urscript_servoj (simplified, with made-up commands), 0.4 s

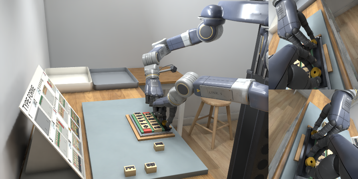R joints 51 65 -99 105 83 -52 -31, 398 -51 63, 1 6 -100, 17 98 6, 17, tips 14 31 124, 24 63 125, 7 64 125, -9 40 58, -21 40 53. L joints 51 72 -105 107 84 -43 -24, 398 53 62, 1 -6 -100, -24 97 -6, 17, tips 15 -31 124, 25 -63 126, 6 -62 125, -10 -40 58, -21 -40 53. Torso joints 586. Base. Camera 756 858 518, -25 -90 -35, -97 26 3
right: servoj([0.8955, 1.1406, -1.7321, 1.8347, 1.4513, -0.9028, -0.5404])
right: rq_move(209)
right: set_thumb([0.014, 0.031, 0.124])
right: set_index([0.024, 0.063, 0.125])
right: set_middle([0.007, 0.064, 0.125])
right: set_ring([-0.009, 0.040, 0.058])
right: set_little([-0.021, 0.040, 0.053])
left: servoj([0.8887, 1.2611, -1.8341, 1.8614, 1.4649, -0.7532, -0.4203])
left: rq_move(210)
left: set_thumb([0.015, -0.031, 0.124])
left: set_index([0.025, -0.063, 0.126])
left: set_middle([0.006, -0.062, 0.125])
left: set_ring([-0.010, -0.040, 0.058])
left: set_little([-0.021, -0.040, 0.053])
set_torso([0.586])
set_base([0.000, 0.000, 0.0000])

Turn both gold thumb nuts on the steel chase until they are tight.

right: servoj([0.9830, 0.8697, -1.7819, 2.0799, 0.5835, -1.0873, 0.4238])
right: rq_move(249)
right: set_thumb([0.016, 0.045, 0.120])
right: set_index([0.023, 0.056, 0.123])
right: set_middle([0.006, 0.055, 0.122])
right: set_ring([-0.010, 0.041, 0.057])
right: set_little([-0.021, 0.041, 0.052])
left: servoj([0.6802, 1.2356, -1.6783, 1.5317, 1.9158, -1.1881, -1.2827])
left: rq_move(249)
left: set_thumb([0.017, -0.047, 0.119])
left: set_index([0.023, -0.053, 0.123])
left: set_middle([0.006, -0.054, 0.122])
left: set_ring([-0.010, -0.041, 0.057])
left: set_little([-0.021, -0.041, 0.051])
set_base([0.000, 0.000, 0.0001])
